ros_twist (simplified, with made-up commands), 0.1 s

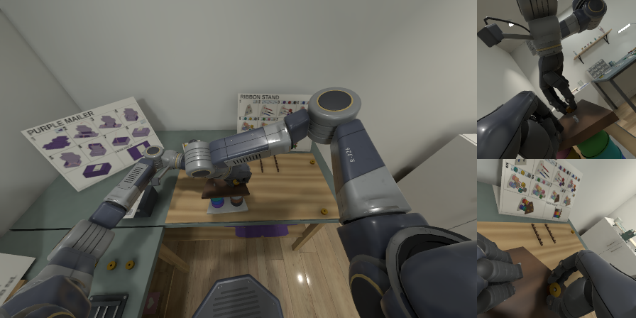R 441 -52 164, 1 0 -100, 50 -87 1, 17, tips 13 30 124, 25 59 125, 6 64 126, -11 43 56, -22 41 51. L 482 14 154, -19 -69 -70, 18 67 -72, 0, tips 21 -44 80, 17 -49 125, 6 -44 75, -10 -40 66, -23 -38 59. Base. Camera 110 -11 642, 67 -10 -73, -15 -99 0

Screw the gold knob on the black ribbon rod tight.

right_twist: {linear: {x: 0.000, y: 0.000, z: 0.000}, angular: {x: 0.00, y: 0.00, z: 0.00}}
right_gripper: {position: 0.021}
right_thumb: {thumb_x: -0.002, thumb_y: -0.024, thumb_z: 0.000}
right_index: {index_x: 0.003, index_y: 0.022, index_z: 0.001}
right_middle: {middle_x: 0.000, middle_y: 0.024, middle_z: 0.001}
right_ring: {ring_x: 0.000, ring_y: 0.000, ring_z: 0.000}
right_little: {little_x: 0.000, little_y: 0.000, little_z: 0.000}
left_twist: {linear: {x: 0.000, y: 0.000, z: 0.000}, angular: {x: 0.00, y: 0.00, z: 0.00}}
left_gripper: {position: 0.000}
left_thumb: {thumb_x: 0.000, thumb_y: 0.000, thumb_z: 0.000}
left_index: {index_x: 0.000, index_y: 0.000, index_z: 0.000}
left_middle: {middle_x: 0.000, middle_y: 0.000, middle_z: 0.000}
left_ring: {ring_x: 0.000, ring_y: 0.000, ring_z: 0.000}
left_little: {little_x: 0.000, little_y: 0.000, little_z: 0.000}
cmd_vel: {linear: {x: 0.000, y: 0.000}, angular: {z: 0.00}}
